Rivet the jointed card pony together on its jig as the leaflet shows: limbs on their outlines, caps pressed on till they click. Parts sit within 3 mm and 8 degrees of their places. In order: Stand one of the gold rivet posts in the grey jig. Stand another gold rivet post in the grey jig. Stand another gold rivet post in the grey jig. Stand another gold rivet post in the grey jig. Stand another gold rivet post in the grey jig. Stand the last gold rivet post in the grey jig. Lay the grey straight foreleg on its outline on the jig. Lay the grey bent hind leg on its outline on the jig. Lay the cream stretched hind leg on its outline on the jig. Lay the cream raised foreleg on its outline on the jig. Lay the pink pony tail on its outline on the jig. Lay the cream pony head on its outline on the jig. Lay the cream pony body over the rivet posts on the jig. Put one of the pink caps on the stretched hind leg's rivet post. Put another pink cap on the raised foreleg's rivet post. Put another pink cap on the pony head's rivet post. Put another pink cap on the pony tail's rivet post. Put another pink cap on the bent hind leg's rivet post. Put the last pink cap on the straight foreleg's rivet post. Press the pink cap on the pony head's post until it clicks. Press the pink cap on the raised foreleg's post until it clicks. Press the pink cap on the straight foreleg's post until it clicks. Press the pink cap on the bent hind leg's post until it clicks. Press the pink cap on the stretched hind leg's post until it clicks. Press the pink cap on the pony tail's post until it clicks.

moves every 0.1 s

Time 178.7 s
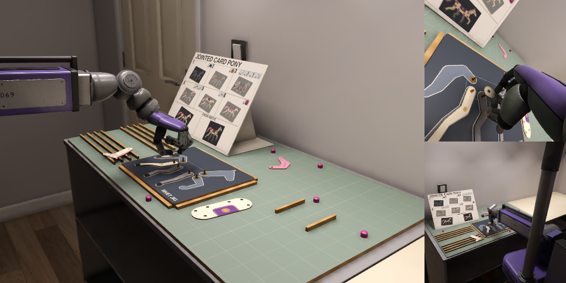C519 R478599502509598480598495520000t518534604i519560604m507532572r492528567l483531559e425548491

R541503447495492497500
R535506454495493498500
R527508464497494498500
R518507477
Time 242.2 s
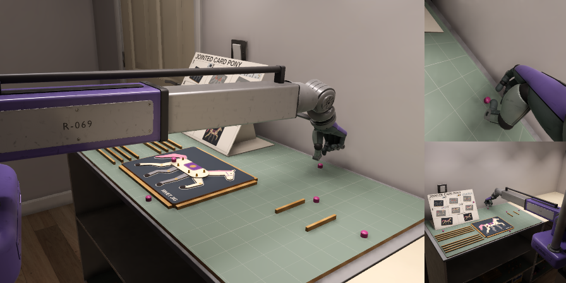C519 R578603514499600500560501580007t518530604i518567605m507536587r491531578l482532569e544551475

R499513498500500499500
R499516498
R500515498
R500511499
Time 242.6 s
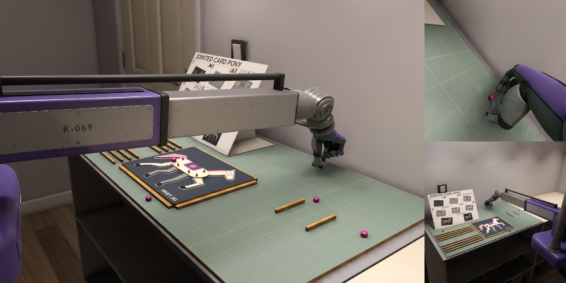C519 R578609513500600500559500580007t518530604i518567605m507536587r491531578l482532569e544556475

R500509499
R499505499
hold
hold
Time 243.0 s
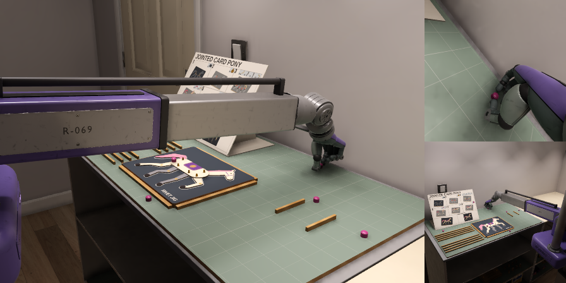C519 R578611514500600500560500580007t518530604i518566605m507536587r491531578l482532569e544558475

Rt500503501i501497500
Rt500505500i501495499
Rt500504500
Ri500495500
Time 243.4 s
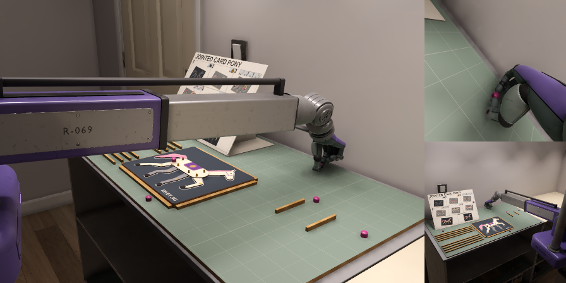C519 R578612514500600500560500580000t518534604i519562604m507536587r491531578l482532569e544559475

Rt500501500i500496500
Rt500501500i501496500
Rt500499499i500499499m500500499
Rt500502498i500497498m500499496r501499496l501500498
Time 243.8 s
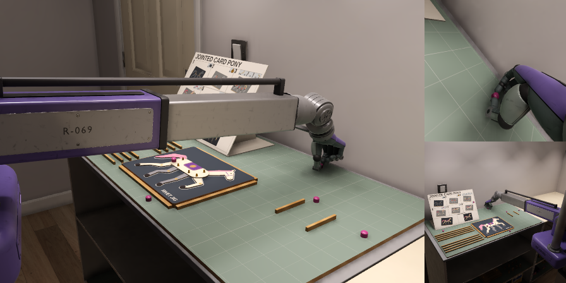C519 R578612514500600500560500580000t518534604i519561604m507536586r491531578l482532569e544559475

R499499498i500497498m500498496l501499496
R499497498t501505498i501495498m500498496r500499496
R499496498m500498496r500499496l501499496
R500496499t500504499m500498496r500499496l501500496
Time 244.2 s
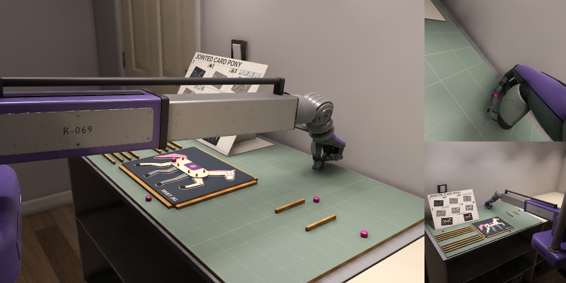C519 R578611513500600500560500580000t518535603i519560604m507534581r492530573l483531564e544558475

Rm500499496r500499496l501500496
Rm500499496r500499496l501500496
Rm500499496r500499496l500500496
R499497499m500499496r500499496
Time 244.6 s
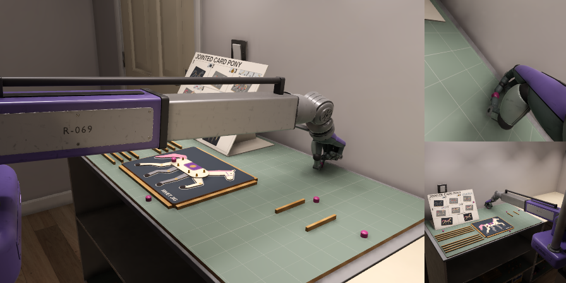C519 R578611514500600500560500580000t518535604i519560604m507532576r492529569l484531559e544558475

R499489499m500499496r500499496l500500498
R497479498
R488468495501497500500m500500497r500500497
R475463492501494500500
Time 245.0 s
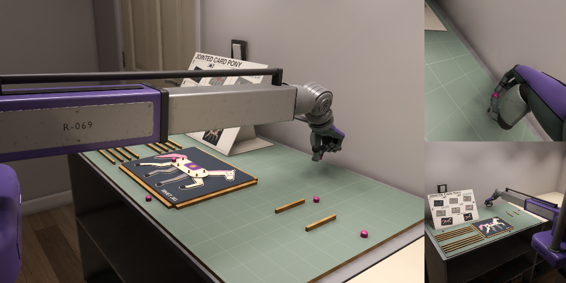C519 R576603513500600500558500582000t518535604i519560604m507532572r492528566l483531557e542553474

R457472487500488500500
R442485484500484500500
R433496481500481500500
R430499480500481501500
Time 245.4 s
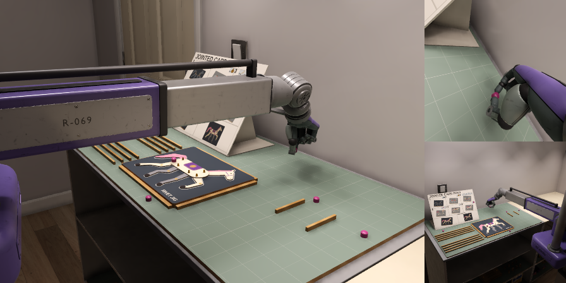C519 R555598507501600500540499591000t518535604i519560604m507532571r492528565l483531557e528546467

R430500479500481501500
R431500479500481501500
R430500480500480501500
R430500480499480501500
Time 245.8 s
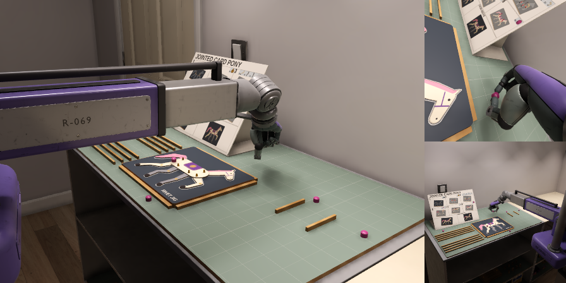C519 R529598500501600501517499599000t518535604i519560604m507532571r492528565l483531557e509547458

R430500480499480501500
R431500480500481501500
R433503481500481501500
R438505483500482501500
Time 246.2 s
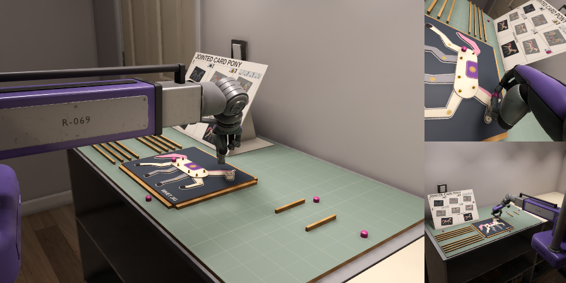C519 R504599493502600500493500600000t518535604i519560604m507532571r492528565l483531557e491547450

R451508485499486502500
R464508489500490502500
R480506493500494501500
hold
